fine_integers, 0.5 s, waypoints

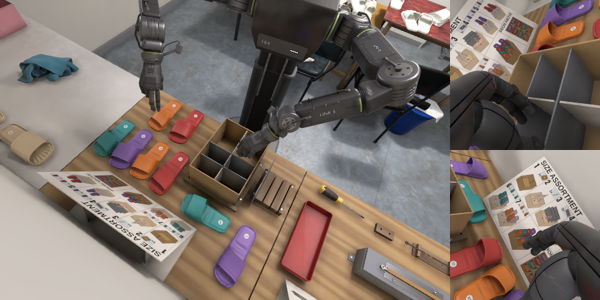R 521 -320 1087, 0 0 -100, 95 32 0, 81, tips 13 -8 104, 20 86 105, 5 87 105, -8 33 56, -18 33 50. L 528 16 974, 3 -1 -100, -63 77 -3, 22, tips 13 -22 105, 20 -56 105, 5 -57 106, -8 -34 55, -18 -33 50. Base. Camera 978 17 1690, -51 -9 -86, -35 93 11
52117,-32015,108738,-18361,-25448,-29,8060,1277,-761,10408,1990,8639,10521,521,8713,10530,-842,3342,5560,-1829,3335,5017,52780,1621,97442,-10472,29381,-309,2178,1259,-2193,10469,1985,-5605,10522,511,-5657,10555,-831,-3370,5545,-1755,-3300,5009,0,0,0

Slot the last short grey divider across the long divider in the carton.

52131,-31969,108735,-18363,-25452,-17,8060,1279,-780,10461,1985,8615,10534,522,8718,10525,-843,3344,5571,-1810,3337,5023,53338,9523,98409,-376,31354,-132,2163,1255,-2186,10469,2037,-5672,10525,446,-5628,10555,-833,-3369,5541,-1819,-3305,4945,8,-16,0
